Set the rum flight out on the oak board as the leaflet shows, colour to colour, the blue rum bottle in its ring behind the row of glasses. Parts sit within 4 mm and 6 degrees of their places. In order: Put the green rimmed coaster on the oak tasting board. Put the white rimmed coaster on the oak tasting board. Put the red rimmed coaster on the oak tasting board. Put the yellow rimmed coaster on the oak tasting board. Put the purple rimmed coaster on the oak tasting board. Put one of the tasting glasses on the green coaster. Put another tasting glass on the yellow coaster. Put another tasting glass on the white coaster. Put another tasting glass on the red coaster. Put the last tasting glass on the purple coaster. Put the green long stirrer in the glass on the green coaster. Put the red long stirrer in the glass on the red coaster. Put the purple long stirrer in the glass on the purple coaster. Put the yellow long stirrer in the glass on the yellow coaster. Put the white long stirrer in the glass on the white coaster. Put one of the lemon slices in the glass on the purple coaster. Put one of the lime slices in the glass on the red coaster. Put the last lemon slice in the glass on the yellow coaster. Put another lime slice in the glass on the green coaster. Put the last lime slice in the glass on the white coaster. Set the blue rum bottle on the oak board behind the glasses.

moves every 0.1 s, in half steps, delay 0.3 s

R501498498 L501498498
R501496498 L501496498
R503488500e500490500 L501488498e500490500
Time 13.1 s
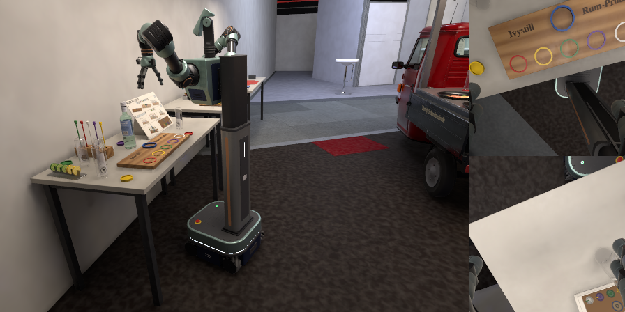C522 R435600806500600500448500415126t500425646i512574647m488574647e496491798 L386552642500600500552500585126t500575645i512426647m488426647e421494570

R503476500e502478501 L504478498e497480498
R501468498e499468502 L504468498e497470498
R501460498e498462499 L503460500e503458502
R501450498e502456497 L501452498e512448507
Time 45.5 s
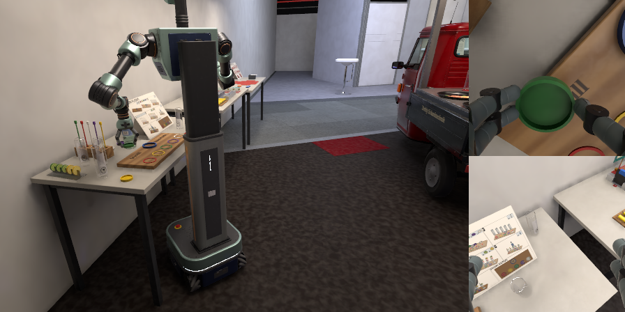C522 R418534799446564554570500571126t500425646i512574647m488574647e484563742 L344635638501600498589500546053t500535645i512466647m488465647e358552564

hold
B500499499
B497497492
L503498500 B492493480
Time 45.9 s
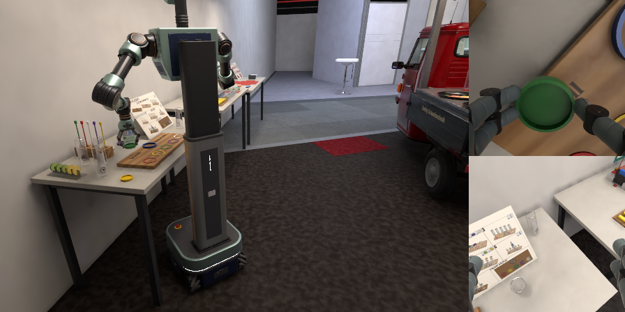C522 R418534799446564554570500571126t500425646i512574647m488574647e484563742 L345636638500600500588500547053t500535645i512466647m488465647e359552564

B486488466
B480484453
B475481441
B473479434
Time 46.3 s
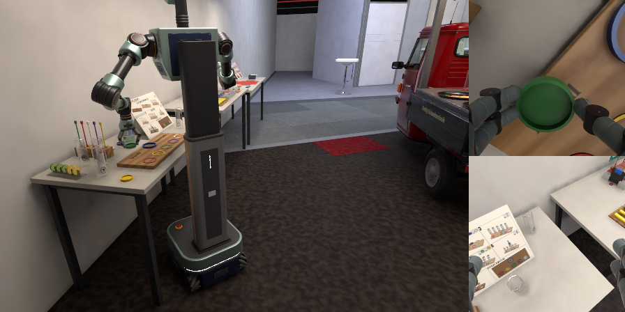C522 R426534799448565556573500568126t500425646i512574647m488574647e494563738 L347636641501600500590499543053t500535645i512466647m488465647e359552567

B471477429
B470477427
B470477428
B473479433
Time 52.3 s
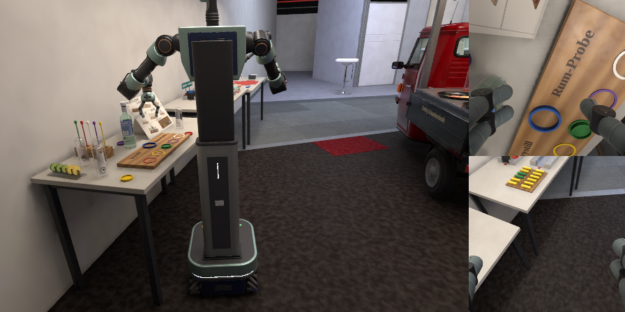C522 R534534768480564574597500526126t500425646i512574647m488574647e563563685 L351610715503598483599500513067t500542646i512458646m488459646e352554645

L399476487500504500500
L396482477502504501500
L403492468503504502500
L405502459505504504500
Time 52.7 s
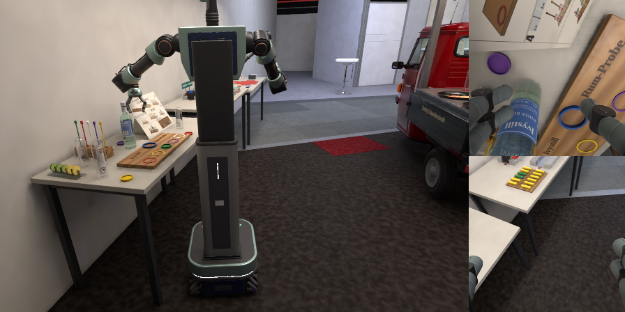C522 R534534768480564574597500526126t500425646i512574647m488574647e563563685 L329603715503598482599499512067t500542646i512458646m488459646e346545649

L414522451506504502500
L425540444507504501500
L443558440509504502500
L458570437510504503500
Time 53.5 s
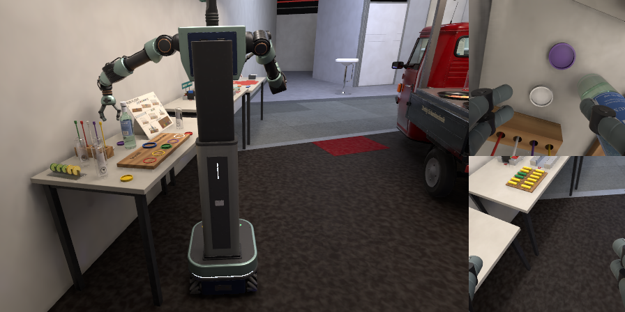C522 R534534768480564574597500526126t500425646i512574647m488574647e563563685 L296617696501600490600500506067t500542646i512458646m488458646e340535638

L508566438509502502500
L509552446507502501500
L508538461504500501500
L507524478504500501500
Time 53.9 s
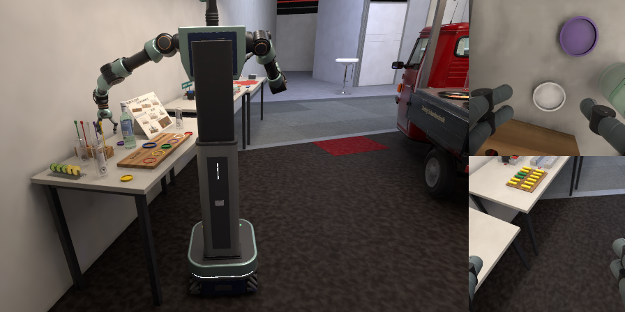C522 R534534768480564574597500526126t500425646i512574647m488574647e563563685 L295635682500600497600500504067t500542646i512458646m488458646e341538630

L506512489
hold
L501498498
hold
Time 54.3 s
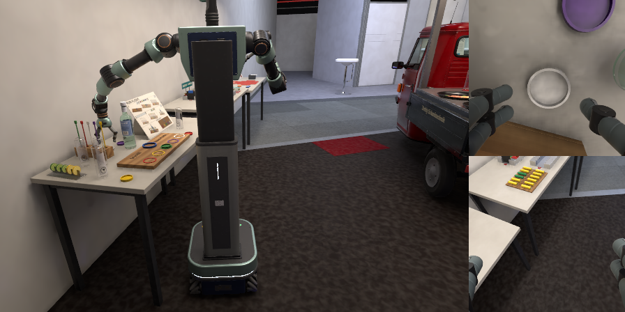C522 R534534768480564574597500526126t500425646i512574647m488574647e563563686 L296643675500600501600500503067t500542646i512458646m488458646e342539627

L501500498
L501510498
L502524497
L504536498
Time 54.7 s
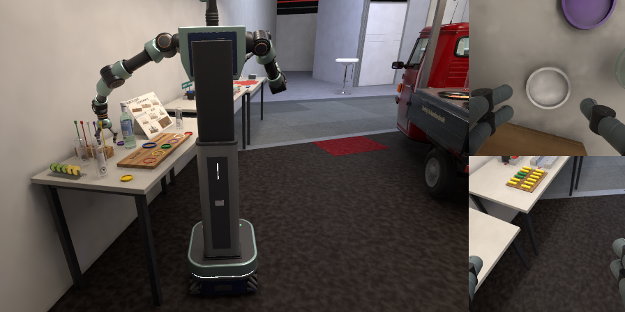C522 R534534768480564574597500526126t500425646i512574647m488574647e563563686 L296643675500600501600500503067t500542646i512458646m488458646e342540628

L503540500
L503532500
L503520500499500502500t500496500i500504500m500504500
L502510497t500495500i500505500m500505500
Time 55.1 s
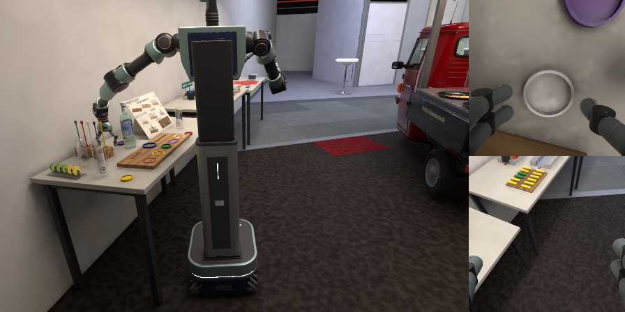C522 R534534768480564574597500526126t500425646i512574647m488574647e563563686 L296651675500600501600500503067t500542646i512458646m488458646e347548631

L502504497i500505500
L501500498500500500500t500495500i500505500m500505500
Lt500495500i500505500m500505500
L501498498t500495500i500505500m500505500
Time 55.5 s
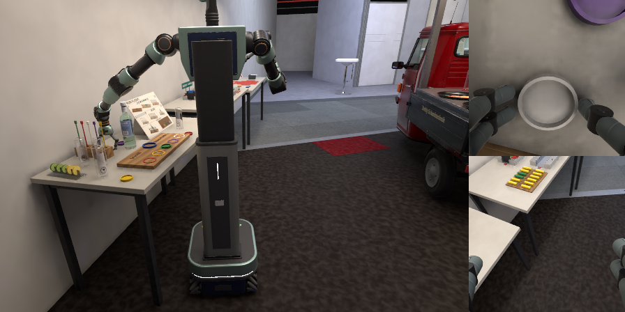C522 R534534768480564574597500526126t500425646i512574647m488574647e563563686 L296654675500600500600500503059t500538646i512462646m488462646e349551634

Lt500499499i500501500m500500501
Lt500495499i500503500m500503500
Lt500490498i500506499m500506499
L501496498t500488498i500508499m500508499
L501482498i500509499
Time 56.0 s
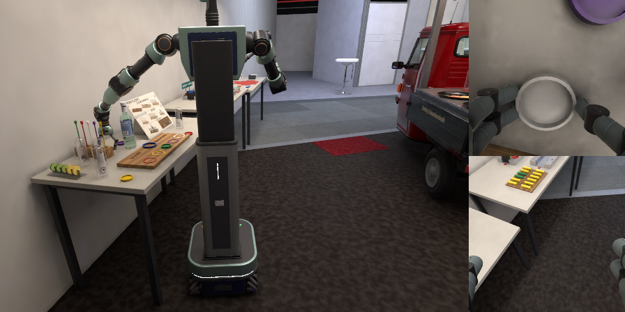C522 R534534768480564574597500526126t500425646i512574647m488574647e563563686 L296654675500600500600500503055t500537646i512464647m488465647e349551635

L499466502t500488498i500510499m500510499
L498454522
L498446544
L498438562501502498500
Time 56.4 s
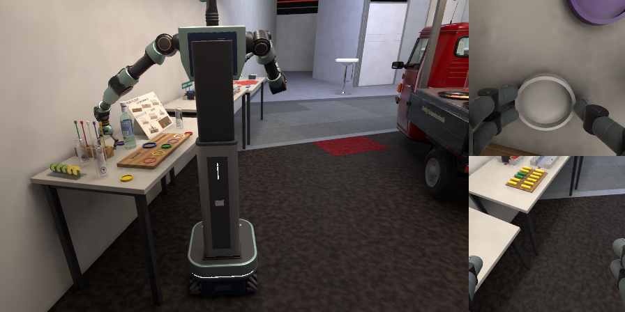C522 R534534768480564574597500526126t500425646i512574647m488574647e563563686 L296652675500600500600500503053t500535645i512464647m488465647e347548632

L496430570
L499424573502504501500
L500418571
L504418566503504500500
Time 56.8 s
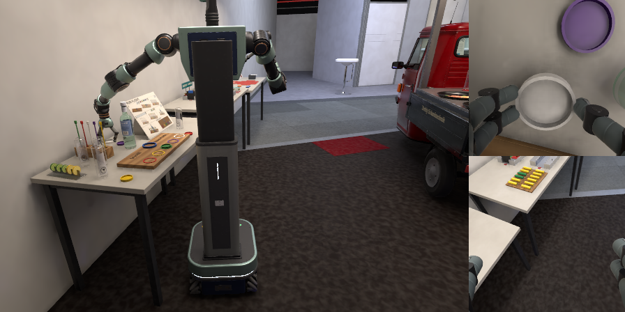C522 R534534768480564574597500526126t500425646i512574647m488574647e563563686 L295640685500600500600500502053t500535645i512465647m488466647e344544636

L505414565
L507412559501504498500
L508410557503504500500
L511408554502506501500
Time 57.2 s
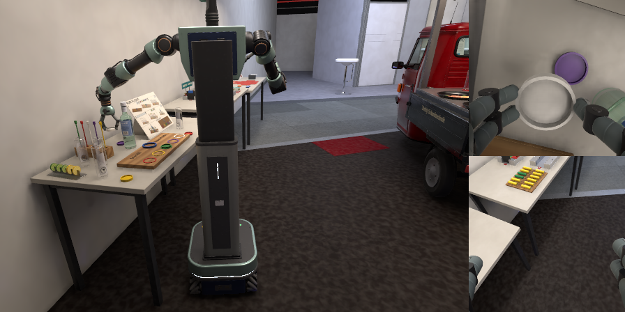C522 R534534768480564574597500526126t500425646i512574647m488574647e563563686 L295623701500600502600500500053t500535645i512465647m488466647e342539642

L516408551502506501500
L520404546503506500500
L524404544503506500500
L532406543501508498500
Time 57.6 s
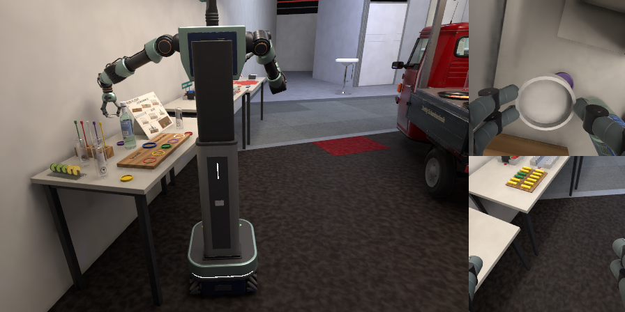C522 R534534768480564574597500526126t500425646i512574647m488574647e563563685 L296604714500600503600500496053t500535645i512465647m488466647e341535647

L541414545501510498500
L553432546503514500500
L564452548503514500500
L579480549502514501500
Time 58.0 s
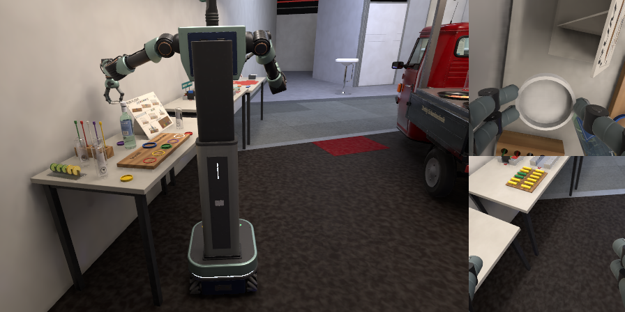C522 R534534768480564574597500526126t500425646i512574647m488574647e563563685 L302584724501600504600500491053t500535645i512465647m488466647e341533654

L586506549500516500500
L590526547501516498500
L586538539501512498500
L587548532500510500500
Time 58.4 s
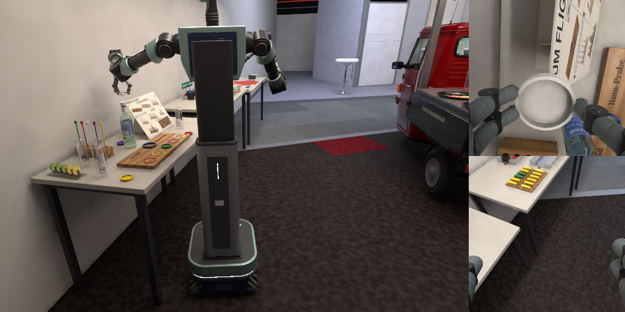C522 R534534768480564574597500526126t500425646i512574647m488574647e563563685 L316577736501600505598500480053t500535645i512465647m488466647e346539662

L589554526500508500500
L585556518500506500500
L586562514500506500500
L583562507
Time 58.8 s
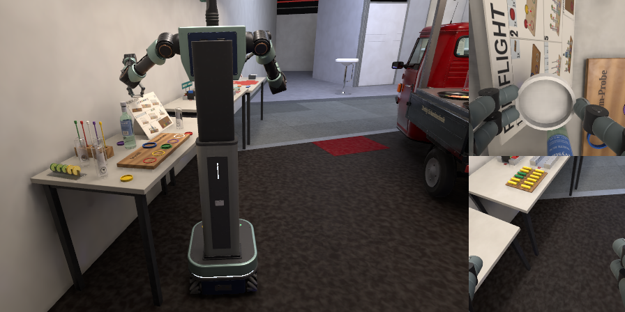C522 R534534768480564574597500526126t500425646i512574647m488574647e563563685 L335586745502600505596500471053t500535645i512465647m488466647e355550667

L584564503500502500500
L582562496
L583562488500500500500
L583564478500496500500
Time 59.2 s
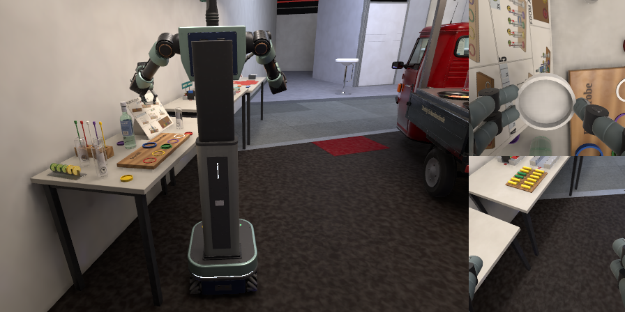C522 R534534768480564574597500526126t500425646i512574647m488574647e563563685 L353600748502600505595500468053t500535645i512465647m488466647e367561668

L581564472497494500500
L577562466497492500500
L575562460500488500500
L572560450500484500500
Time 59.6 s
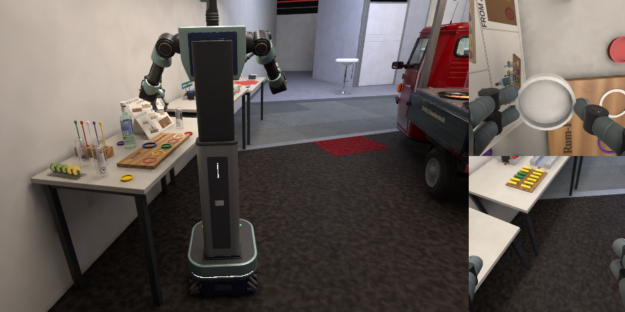C522 R534534768480564574597500526126t500425646i512574647m488574647e563563685 L371614745501600504595500469053t500535645i512465647m488466647e379571663

L568558442497480500500
L562554437497478500500
L559554432496476499500
L546544437497476500500
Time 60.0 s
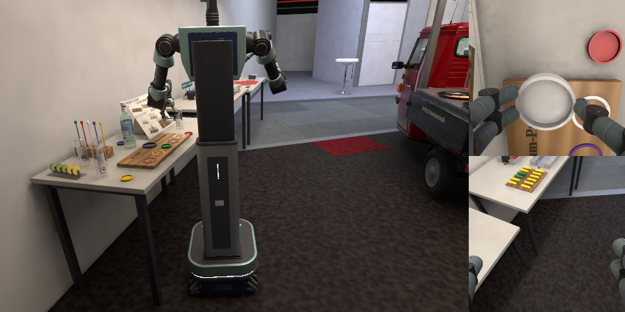C522 R534534768480564574597500526126t500425646i512574647m488574647e563563685 L387628736501600503598500479053t500535645i512465647m488466647e391579653

L536538444497478500500
L524528460498484499500
L513520474498492499500
L504510488500496500500
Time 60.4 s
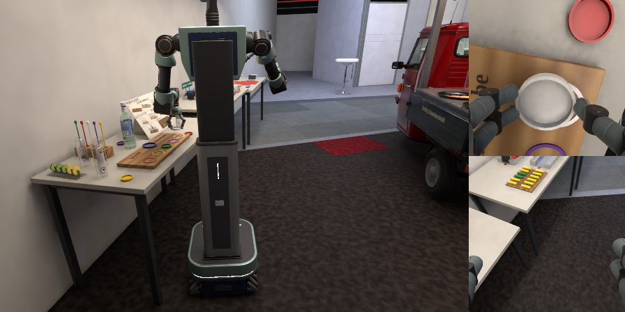C522 R534534768480564574597500526126t500425646i512574647m488574647e563563685 L399639722500600501600500497053t500535645i512465647m488466647e401583641

hold
hold
hold
hold
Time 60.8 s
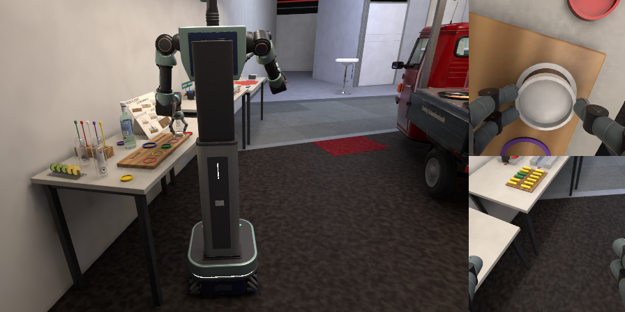C522 R534534768480564574597500526126t500425646i512574647m488574647e563563686 L401643717500600500600500503053t500535645i512465647m488466647e403584638

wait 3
L500504500499500502500
L500510500498500503500
L501512498
L501512498
L500510497
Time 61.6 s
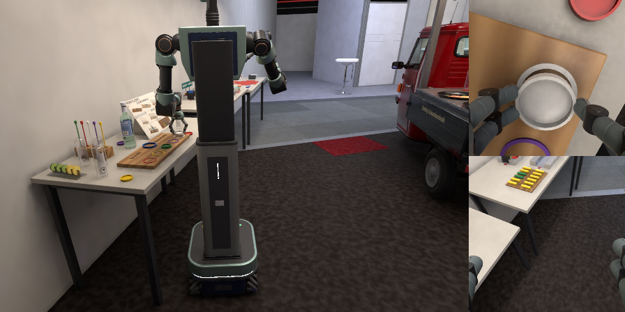C522 R534534768480564574597500526126t500425646i512574647m488574647e563563685 L401644718499600500600501503053t500535645i512465647m488466647e404584639

L498508499t500492499i500507499m500507499
Lt500497500i500502500m500502500
L501500498t500501500i500499500m500499500
L501500498t500502500i500498500m500498500
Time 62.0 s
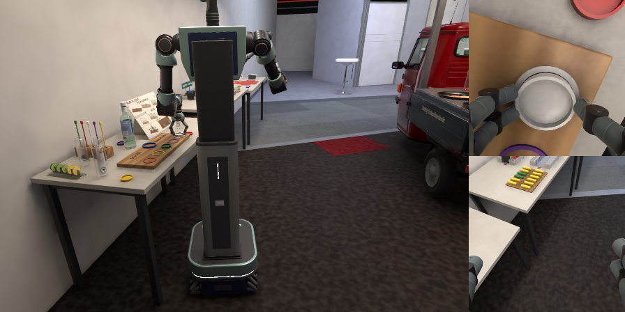C522 R534534768480564574597500526126t500425646i512574647m488574647e563563685 L401646718499600499600501503053t500535645i512465647m488466647e404584639

Lt500503500i500496500m500496500
Lt500504500i500495500m500495500
Lt500504500i500495500m500494500
Li500498500
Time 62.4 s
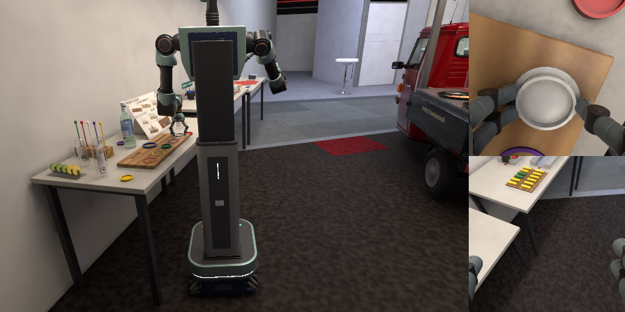C522 R535534768480564574597500526126t500425646i512574647m488574647e563563685 L401647718499600499600501503057t500537646i512463647m488464647e404584639

Lm500498500
L500492497
L500478500m500501500
L502464504t500501500i500499500m500499500
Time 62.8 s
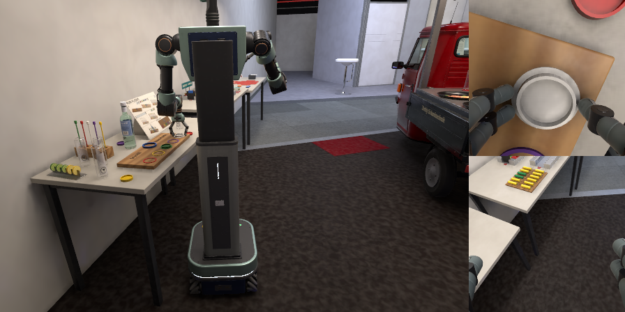C522 R534534768480564574597500526126t500425646i512574647m488574647e563563685 L401647718499600499600501503065t500541646i512459647m488459647e404584639

L505454514
L509448527
L517450544500500497500
L523456561
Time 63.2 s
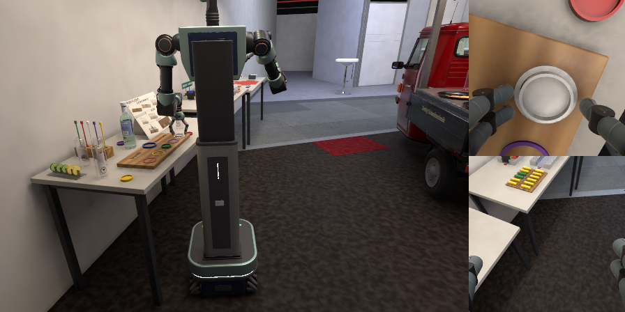C522 R534534768480564574597500526126t500425646i512574647m488574647e563563685 L402642719499600499600501503066t500542646i512459647m488459647e404584640

L527472569
L527494569
L527514572503500500500
L522530560
